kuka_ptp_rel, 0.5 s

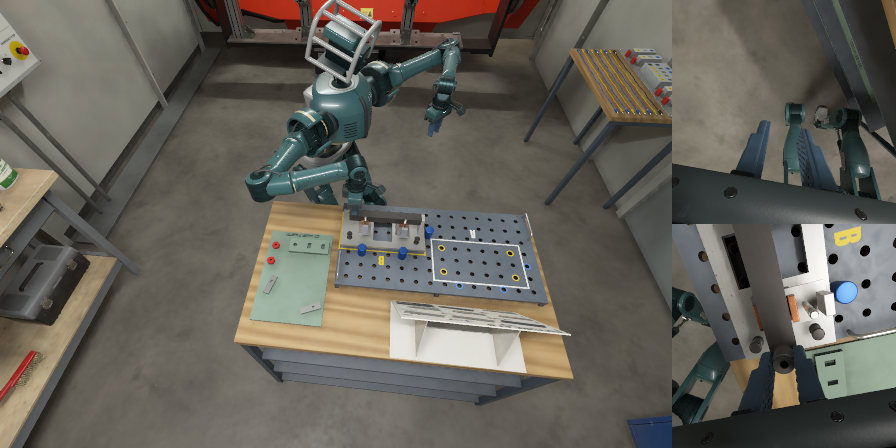R joints 115 72 -101 125 -77 96 17, 350 -292 996, 0 0 -100, 59 -81 0, 21. L joints 119 58 -100 125 -69 94 59, 349 214 1028, 0 0 -100, -14 -99 0, 30. Torso joints 349. Base. Camera 792 -849 1915, -40 41 -82, 74 67 -3

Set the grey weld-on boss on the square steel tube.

R: PTP_REL {A1 -0.92, A2 0.21, A3 -0.41, A4 0.37, A5 -1.04, A6 -0.92, A7 0.01}
R: GRIP(31.9)
